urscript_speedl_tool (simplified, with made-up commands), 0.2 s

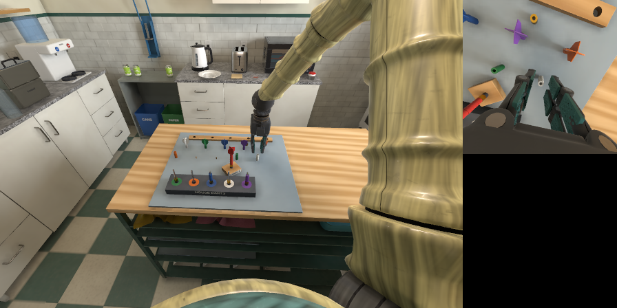R 122 551 681, 0 100 -1, 100 0 -4, 28. Base. Head -23 41. Camera 635, 0 66 75, 100 0 0

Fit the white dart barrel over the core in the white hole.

speedl(in_tool([0.042, 0.013, 0.022, 0.00, 0.00, 0.00]), a=5)
rq_move(190)
set_base([0.000, 0.000, 0.00])
set_head([0.00, 0.00])
